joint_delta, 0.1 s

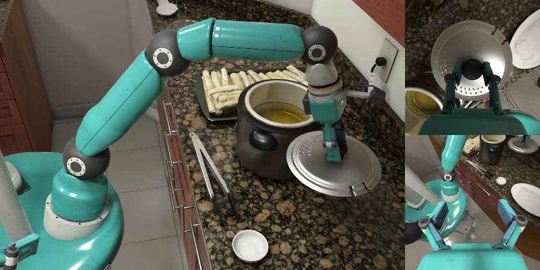R joints -14 7 86 39 97 87, 340 -52 391, -31 80 -52, 93 36 0, 96. L joints 31 17 58 -11 73 164, 486 562 259, 35 12 -93, 32 -95 0, 41. Torso joints 552. Camera 770 -96 866, -55 51 -66, 68 74 2

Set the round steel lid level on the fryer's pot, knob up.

R500499500500500500500 L544459504513525486491
